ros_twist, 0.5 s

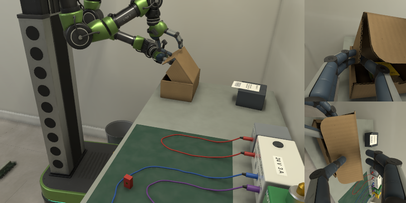R 501 -20 203, 70 -5 -71, 69 -18 70, 46, tips 0 -31 144, 12 33 147, -12 33 147. L 534 80 110, 94 -29 -17, -29 -96 2, 0, tips 0 9 144, 12 -5 145, -12 -5 145. Base. Camera 551 -1146 504, -12 88 -45, 99 14 2

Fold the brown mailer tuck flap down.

right_twist: {linear: {x: -0.014, y: 0.003, z: 0.023}, angular: {x: -0.01, y: -0.05, z: 0.01}}
right_gripper: {position: 0.055}
right_thumb: {thumb_x: 0.000, thumb_y: -0.003, thumb_z: 0.001}
right_index: {index_x: 0.000, index_y: 0.000, index_z: 0.000}
right_middle: {middle_x: 0.000, middle_y: 0.000, middle_z: 0.000}
left_twist: {linear: {x: 0.000, y: 0.000, z: 0.000}, angular: {x: 0.00, y: 0.00, z: 0.00}}
left_gripper: {position: 0.000}
left_thumb: {thumb_x: 0.000, thumb_y: 0.000, thumb_z: 0.000}
left_index: {index_x: 0.000, index_y: 0.000, index_z: 0.000}
left_middle: {middle_x: 0.000, middle_y: 0.000, middle_z: 0.000}
cmd_vel: {linear: {x: 0.000, y: 0.000}, angular: {z: 0.000}}
